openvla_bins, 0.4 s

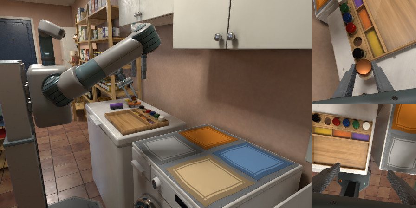R -103 -167 1188, 0 96 27, 50 23 -84, 128. L -181 -48 1627, 50 87 -2, -86 49 -16, 41. Base. Camera 505, 0 -96 -27

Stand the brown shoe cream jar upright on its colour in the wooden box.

128 128 128 128 128 128 255 160 133 99 80 102 137 72 128 128 128
